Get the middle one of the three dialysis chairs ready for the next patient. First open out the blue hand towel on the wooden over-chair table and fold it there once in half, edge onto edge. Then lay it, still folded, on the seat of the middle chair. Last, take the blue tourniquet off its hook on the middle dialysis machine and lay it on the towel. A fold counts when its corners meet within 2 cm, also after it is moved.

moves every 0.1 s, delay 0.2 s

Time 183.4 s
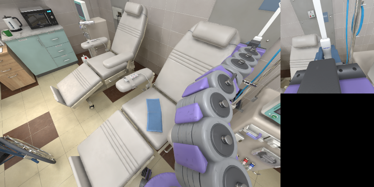C548 R638559384571506571571499429027e548552301 E522548

R456515523494489505500
R454516523494489505500
R454518523494489504500
R454520523494489504500
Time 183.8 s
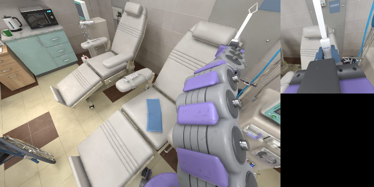C548 R620567394558516580581498442027e544546299 E522548

R455521523494489505500
R456521523494490505500
R457522523494491504500
R457524523494491503500
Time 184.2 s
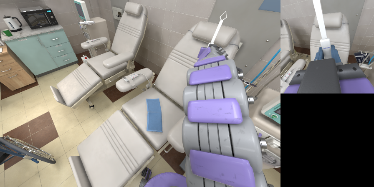C548 R600577405543527586590499456027e544542300 E522548

R459525523494492502500
R461525522494493502500
R461528522494493502500
R461529523494493501500
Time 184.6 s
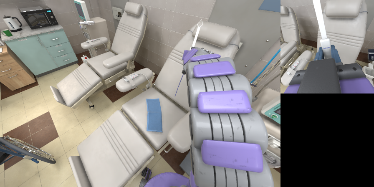C548 R581588416531537588594499467027e544542305 E522548

R462528522494493501500
R462530522494493502500
R463529522494493502500
R463530522494493501500
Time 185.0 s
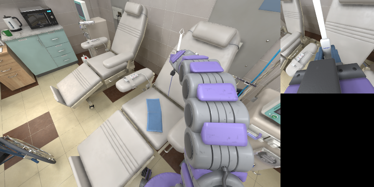C548 R564602426521546586597498477027e544548315 E522548

R465533521494494501500
R469533518494494502500
R472535515494494502500
R475536514494494501500
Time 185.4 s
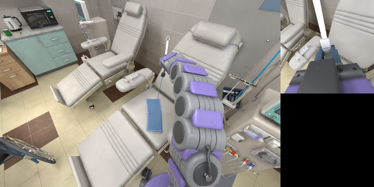C548 R548617436511556582599498487027e542558326 E522548

R479539512494495501500
R483540509493497501500
R487542506493499501500
R490545503492500500500
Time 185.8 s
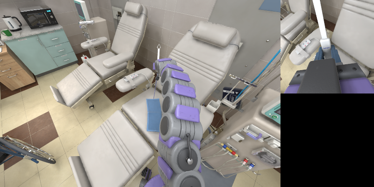C548 R538635442504564577600500496027e537572335 E522548

R494548501492500500500
R497547497492500501500
R499544482491500501500
R500540467491500500500
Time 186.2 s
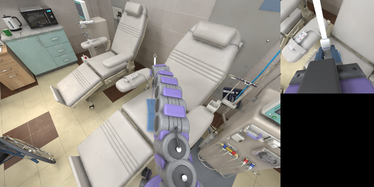C548 R534656444503573568600500496027e532586343 E522548

R500537459490500500500
R500536460490500501500
R502535462490500501500
R502537460489500500500
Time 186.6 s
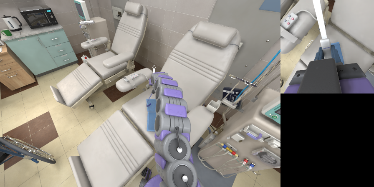C548 R533674431502582558600500496027e533590343 E522548

R501536460489500500500
R501537460489500501500
R501536461490500501500
R500537460490500500500
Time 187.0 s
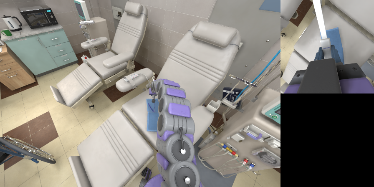C548 R533691414502590544600500496027e535592341 E522548

R500536460490500500500
R501536462490500501500
R502536464490500501500
R504535469490500500500
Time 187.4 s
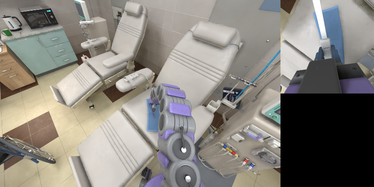C548 R533708397501595530600500496027e536598341 E522548

R510535481490500500500
R516536492489500500500
R519537496489500500500
R519535499491500500500
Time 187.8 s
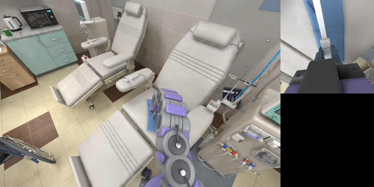C548 R537725386501599515600500496027e537609343 E522548

R515532501493500500500
R511529502495500500500
R506525501497500500500
R503519504
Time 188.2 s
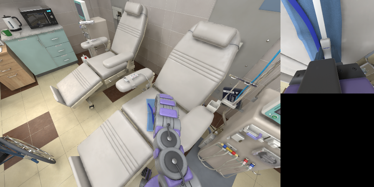C548 R544740386500600501600500496027e538627348 E522548

R502511501
Re497507499
hold
hold
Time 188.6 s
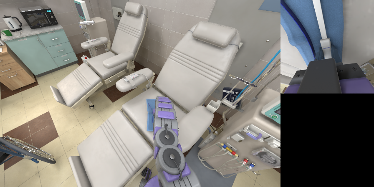C548 R545747388500600500600500496027e538637350 E522548

R500500499500500500515
R500498499
hold
R500497499
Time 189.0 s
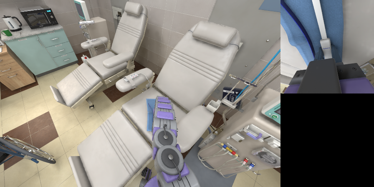C548 R545746388500600500600500496033e537637350 E522548

R500484498
R500469498500500500529
R501458498501501500500
R502456495501501500500
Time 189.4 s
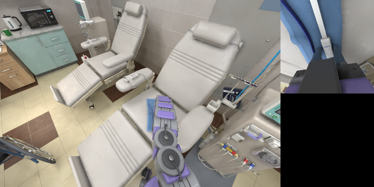C548 R545742387500600500600500496046e538634349 E522548

R503452492501502500500
R503449491502502500500
R503448490502502500500
R504448491502502500500
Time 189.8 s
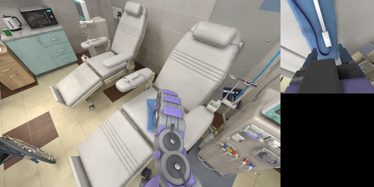C548 R545723385500600502600500494071e541616346 E522548

R504448491502502500500
R503448490502502500500
R505450487502503500500
R509452484503503499500
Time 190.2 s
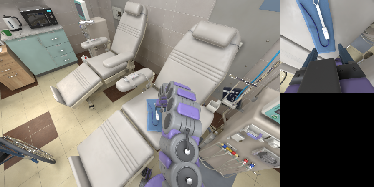C548 R546701382500600506600500491071e546594339 E522548

R514459477502503499500
R518463471502504500500e523468471
R521465467503505500500
R522467465503505500500
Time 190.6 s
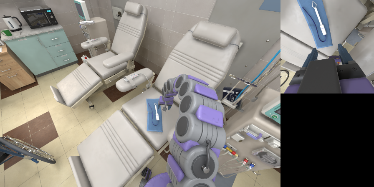C548 R551682374502599510599499487071e552576329 E522548

R523468465502505499500
R523468465502504499500
R523468464502504500500
R523467465502505500500
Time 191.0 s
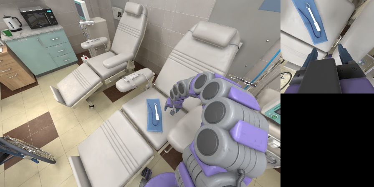C548 R560669360504599515598499480071e561562313 E522548

R523467465502505500500
R521470467502504499500
R514481479501503499500
R505494491
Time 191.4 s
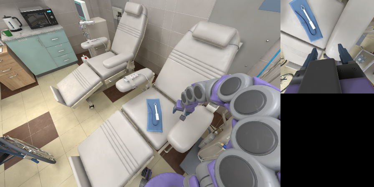C548 R569655346505598520596500473071e567550295 E522548

hold
hold
hold
R500498499
